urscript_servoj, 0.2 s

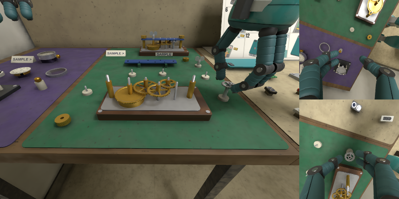R joints 85 64 -63 122 -96 90 57, 413 -163 50, -1 0 -100, -94 -34 0, 31, tips 0 -24 145, 12 23 146, -12 24 146. L joints 129 81 -100 121 -71 77 -102, 423 222 162, -1 -1 -100, -96 -29 1, 51, tips 0 34 146, 12 -33 147, -12 -34 147. Torso joints 422. Base. Head 0 37. Camera 188 0 166, 80 0 -60, 0 -100 0
servoj([1.4887, 1.1127, -1.0919, 2.1282, -1.6790, 1.5765, 0.9897]) # right
rq_move(192) # right
set_thumb([0.000, -0.024, 0.145]) # right
set_index([0.012, 0.023, 0.146]) # right
set_middle([-0.012, 0.024, 0.146]) # right
servoj([2.2516, 1.4160, -1.7432, 2.1071, -1.2476, 1.3511, -1.7715]) # left
rq_move(152) # left
set_thumb([0.000, 0.034, 0.146]) # left
set_index([0.012, -0.033, 0.147]) # left
set_middle([-0.012, -0.034, 0.147]) # left
set_torso([0.422])
set_base([0.000, 0.000, 0.0000])
set_head([0.0017, 0.6449])

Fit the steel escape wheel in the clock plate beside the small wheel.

servoj([1.4774, 1.1095, -1.0982, 2.1271, -1.6955, 1.5672, 0.9893]) # right
rq_move(194) # right
set_middle([-0.012, 0.023, 0.146]) # right
set_thumb([0.000, 0.035, 0.146]) # left
set_middle([-0.012, -0.033, 0.147]) # left
